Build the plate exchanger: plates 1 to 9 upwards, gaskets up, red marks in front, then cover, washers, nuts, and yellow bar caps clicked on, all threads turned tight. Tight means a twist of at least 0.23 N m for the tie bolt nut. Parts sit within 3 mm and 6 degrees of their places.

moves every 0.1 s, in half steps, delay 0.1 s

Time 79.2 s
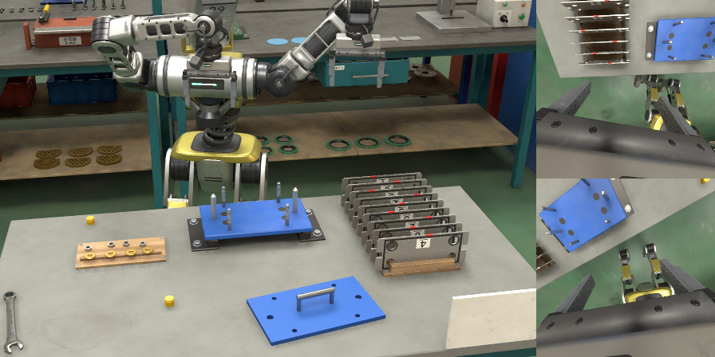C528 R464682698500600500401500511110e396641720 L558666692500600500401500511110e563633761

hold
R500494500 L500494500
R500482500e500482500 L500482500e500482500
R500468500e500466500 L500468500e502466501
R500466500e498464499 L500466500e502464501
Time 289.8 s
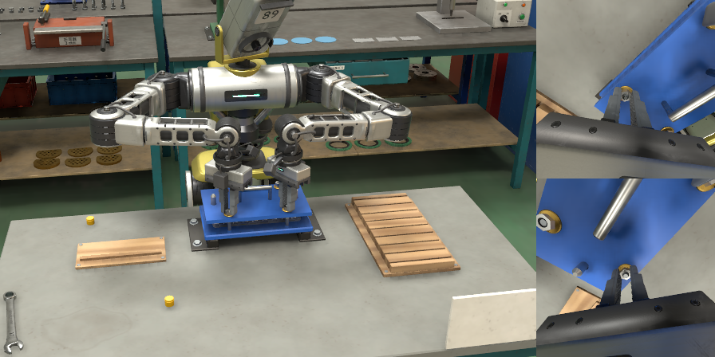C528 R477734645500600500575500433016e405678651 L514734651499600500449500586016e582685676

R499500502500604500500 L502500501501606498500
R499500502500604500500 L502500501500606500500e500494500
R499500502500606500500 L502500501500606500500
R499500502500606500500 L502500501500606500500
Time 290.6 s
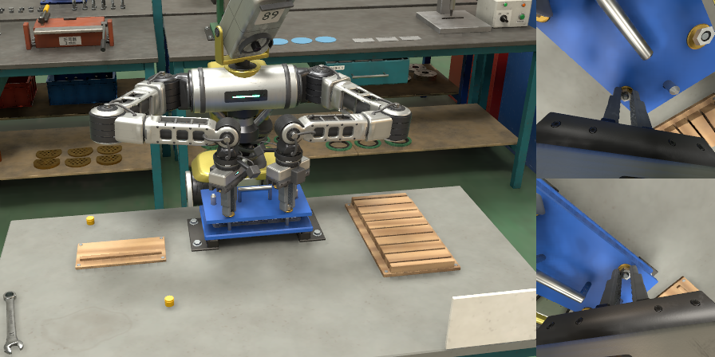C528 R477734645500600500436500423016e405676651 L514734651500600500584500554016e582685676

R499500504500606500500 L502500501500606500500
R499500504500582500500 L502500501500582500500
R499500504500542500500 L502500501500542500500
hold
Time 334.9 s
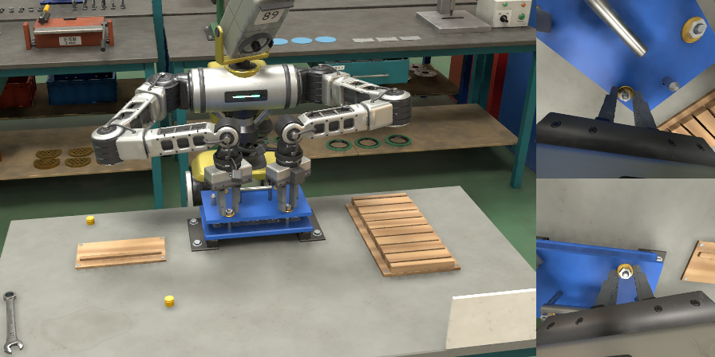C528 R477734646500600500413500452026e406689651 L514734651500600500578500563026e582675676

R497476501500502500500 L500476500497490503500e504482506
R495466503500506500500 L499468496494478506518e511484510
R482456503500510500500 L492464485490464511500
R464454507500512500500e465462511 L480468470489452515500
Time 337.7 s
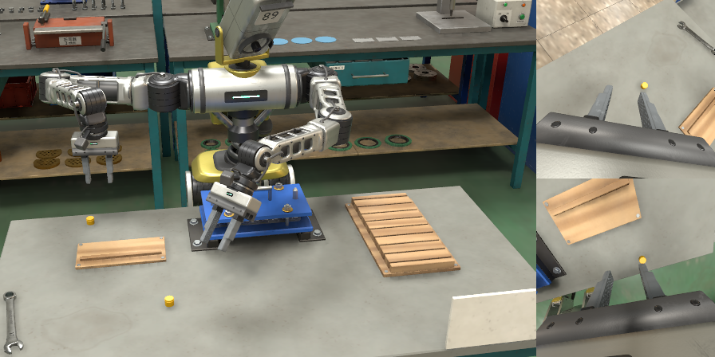C528 R393721663500600499400500494044e355679724 L469719583457576452425500566044e542682662

B513499448
L496500501 B513499452
L500500500 B509500465
B504500484
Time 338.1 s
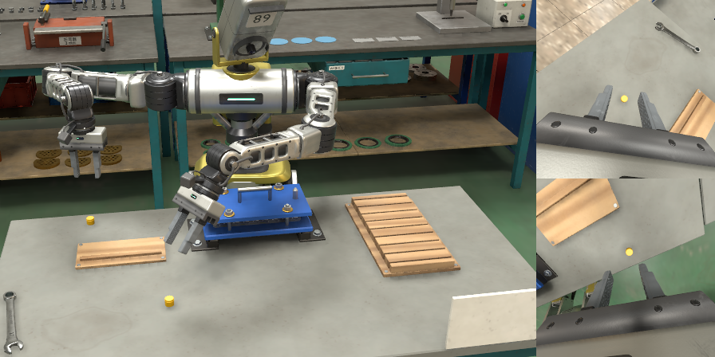C528 R383721672500600500400500508044e354679737 L447719581451577458435500576044e530682650

L506498500
R502500501
hold
hold
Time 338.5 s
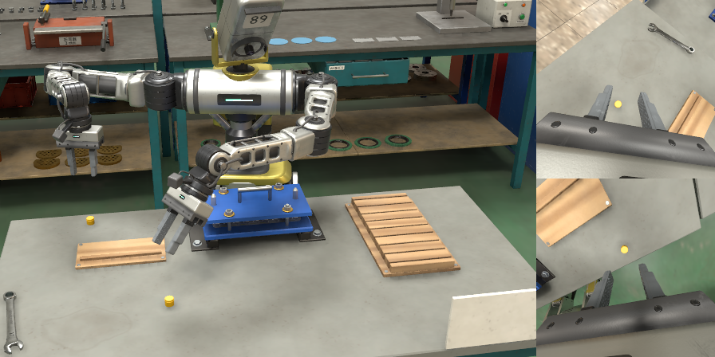C528 R381721673500600500401500511044e354679739 L443719581450577460437500578044e528682647

hold
R500514500 L500514500
R500532500 L500532500
R500556500 L500558500
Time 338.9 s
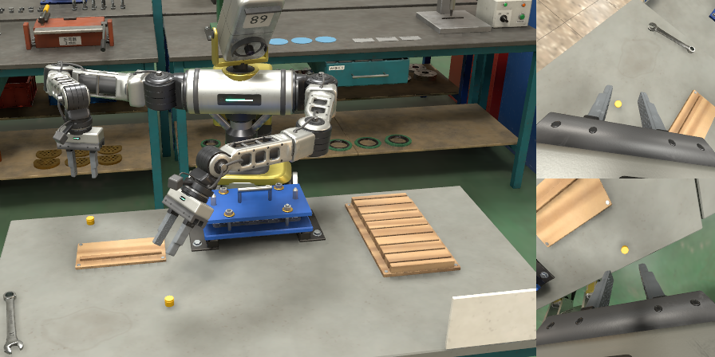C528 R381723673500600500401500511044e354679739 L443721581450577460437500578044e528683648

R500578500 L502578501
R501590498 L502592501
R501592498500498500500 L500594500
R502586501 L500586500
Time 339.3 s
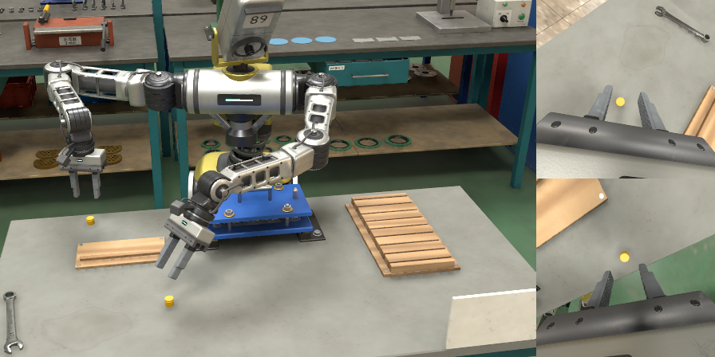C528 R381742673500600500401500511044e354678739 L444741581450577460437500578044e527694649

R502574501 L500574500e489532509
R500556500 L499556502
R498540499 L500540500
R500526500 L500526500
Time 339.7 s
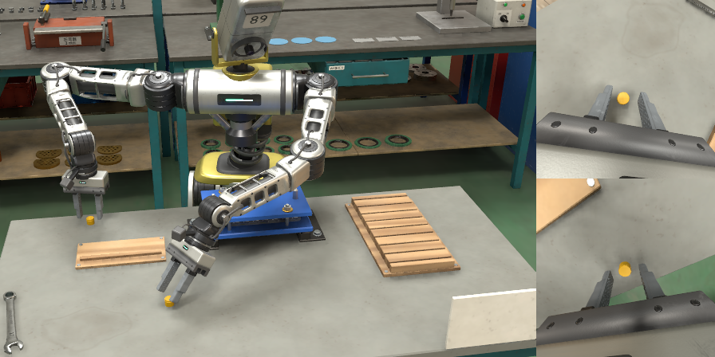C528 R381755673500600500401500510044e354678736 L444753581450577460437500578044e525700650

R500516500 L500516500
L500506500
R500502500501500498500
hold
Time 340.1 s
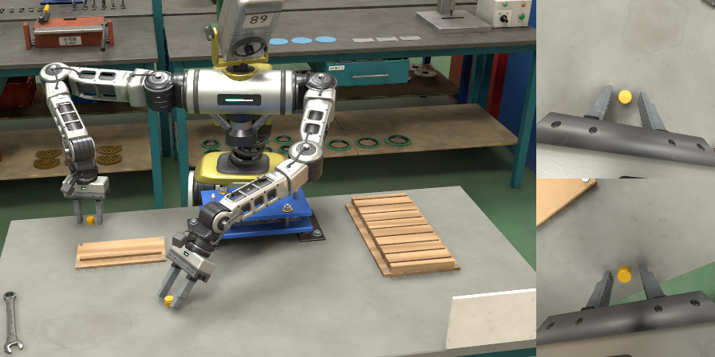C528 R381757673500600500401500510044e354678735 L444755581450577460437500578044e524701651

hold
R500500500500500500460 L500500500500500500460
R500498500500500500460 L500500500500500500460
R500500500500500500460 L500500500500500500462
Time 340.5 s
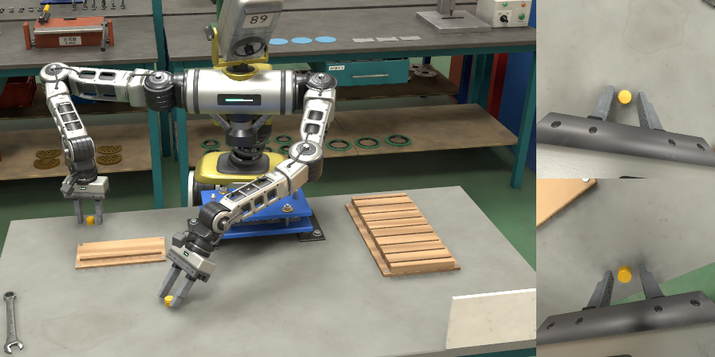C528 R382757673501600500401501510020e354678735 L444755581450576460437500578020e524701651

R500500500500500500490
R500500500500500500490
R500494500500500500490 L500494500
R502486501 L503486503
R511472499499490502500 L511474512501504498500
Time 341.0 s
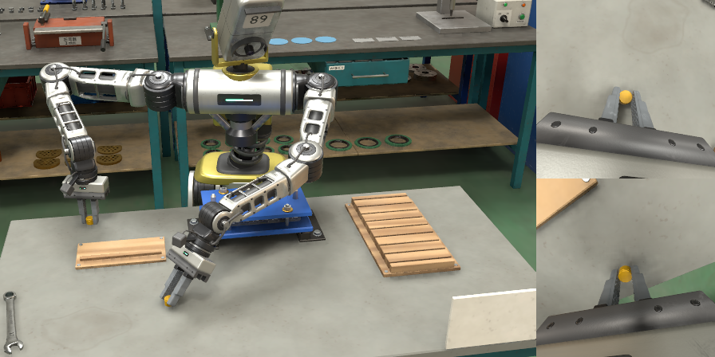C528 R382757673501600500401501510020e354678735 L443755581450577460437500578020e524701651

R525458496500478500500 L520464523501512498500
R545448492500464500500 L535456539501520496500
R563444489500452500500 L549452554504524495500
R580448487502448501500 L561454569504528495500e598472497
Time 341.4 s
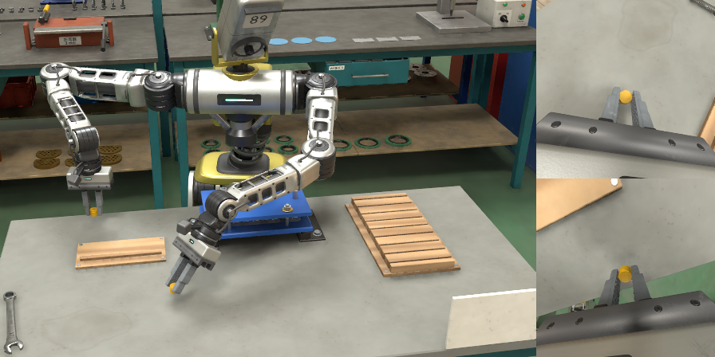C528 R388747672500600500400500490020e353679733 L449747588448578465445501584020e539696648

R594454485502448501500 L566460579504530495500e600472504
R601460483500448500500 L570466582503530497500
R602464484500448500500e511516384 L571470585503528497500
R604468484500448500500 L573470585503528497500
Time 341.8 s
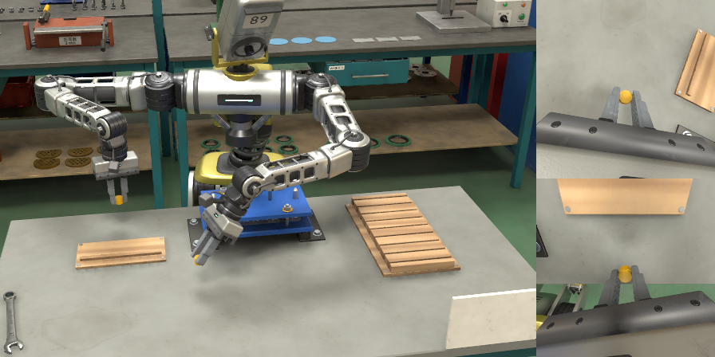C528 R406738669500600500409500458020e353683718 L461739602445580476461501592020e555692649

R605468482500448500500 L573470585503530499500
R605470482501448498500 L573472585503530499500
R605468482501448498500e567492375 L573472585503530499500
R604468484500448500500 L571470585502530501500
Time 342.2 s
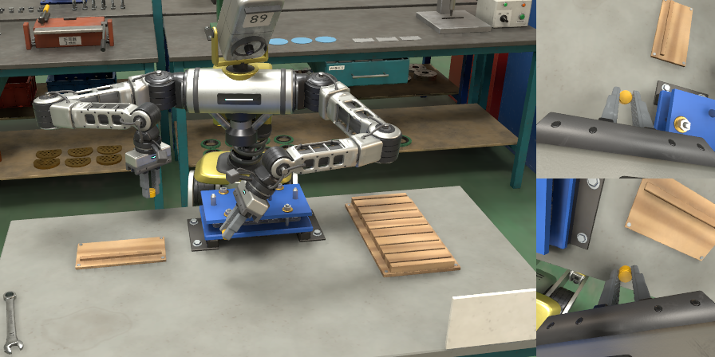C528 R431731665500600500436500423020e365684684 L479732622442581490484501599020e578689659

R604470484500448500500 L571470583501530503500
R605478482501448498500 L573470583501528503500
R602484484501450498500 L573470585503528503500
R587492487498456499500 L573476585503530503500
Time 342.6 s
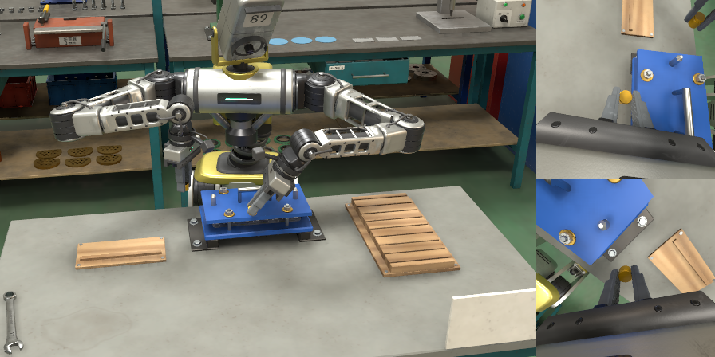C528 R450725662499600501465500406020e380682667 L492726638440580501502500600020e590688668

R567500489498466499500 L573480585503530503500
R540506492501482498500 L571488585501530504500
R522508497501494498500 L570496582501528504500
L559504570503524505500
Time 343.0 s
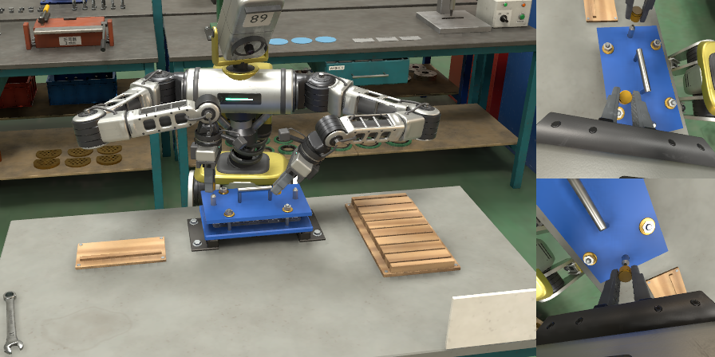C528 R465725660500600501490500401020e395683657 L509722658440578515525500597020e605687689

L547510556503518505500
L528510535501512503500
L515508518
hold
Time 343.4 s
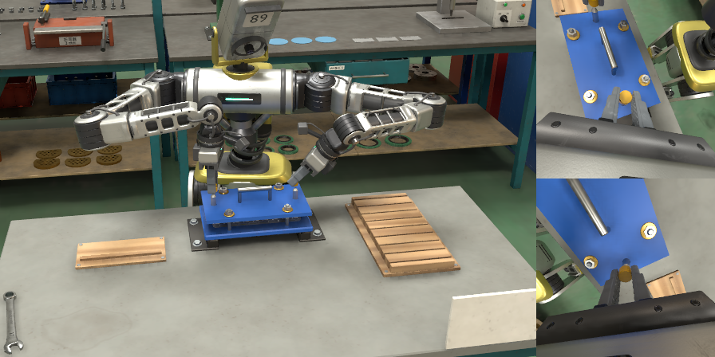C528 R466725660500600500490500401020e395683657 L518723668440577523536500593020e609686698

L502502501
hold
hold
R500506500 L501506498
R500512500 L501512498
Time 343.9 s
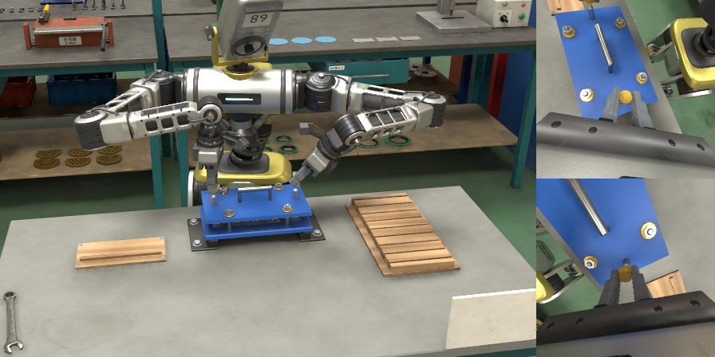C528 R466725660500600500490500401020e395683657 L518724669440577523536500593020e609686699

R500516500 L501516498
R500516500 L500516500
R500518500 L500518500
R500518500 L500516500
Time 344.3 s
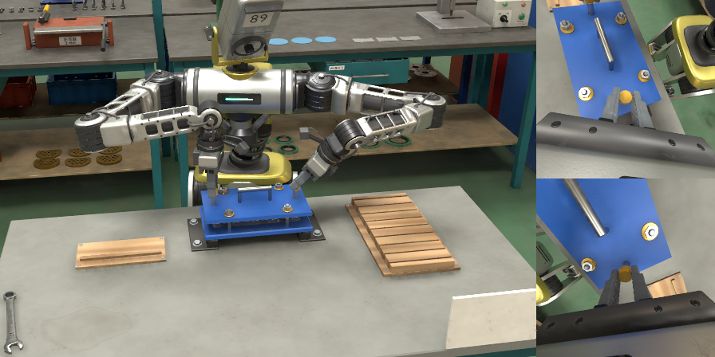C528 R466729659500600500490500401020e395684658 L518727668440577523536500593020e609686699

R501518503 L500518500
R501516503 L500516500
R501520503 L499518502
R501526503 L499526502
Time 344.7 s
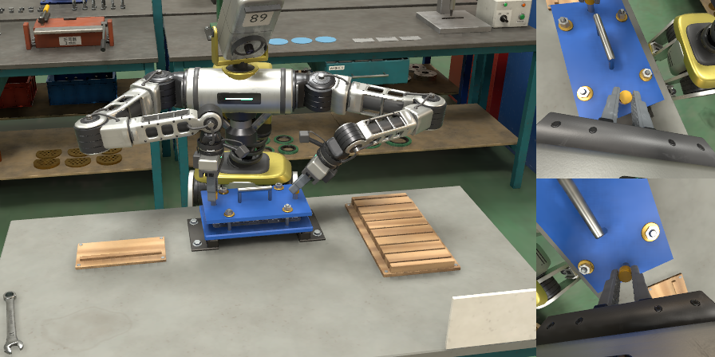C528 R466731659500600499489499401020e394686658 L518729668439576522536501593020e609687699

R501530503 L497532501
R501530503 L497536503
R501530503 L497538503
L497538503
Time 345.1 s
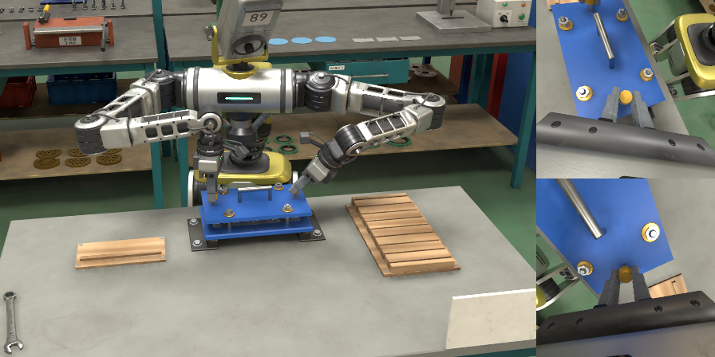C528 R466732659500600498489499401020e394686658 L518730668438576522535501594020e609687699

hold
L497534503
hold
hold
R499510502 L499516502
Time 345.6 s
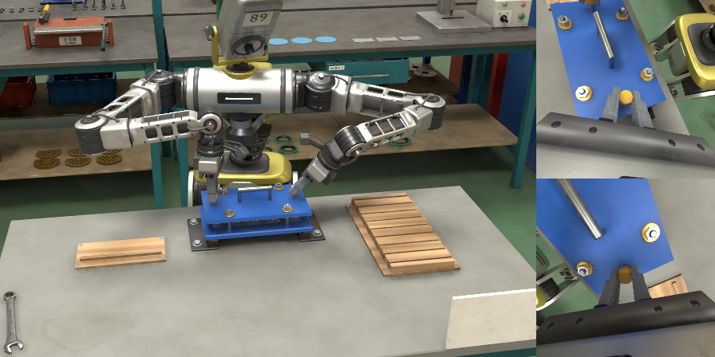C528 R466732659501600499489499401020e394687658 L518731668438575522535501594020e609687699

R499498502 L500500500
R499496502 L502496501
hold
hold
